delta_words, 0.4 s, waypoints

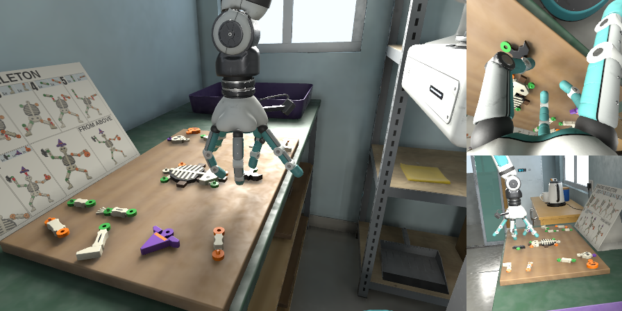R 6 254 522, 0 100 0, -65 0 -76, 61, tips 0 -38 146, 109 -35 133, 23 31 146, -23 31 146, -109 -35 133. Base. Camera 325, -1 39 92, 100 4 0

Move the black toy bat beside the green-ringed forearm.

R right 13 down 4 away 53 ccw 4 open 1t500499500i504499496m501500500r499500500l496499496 B500500500
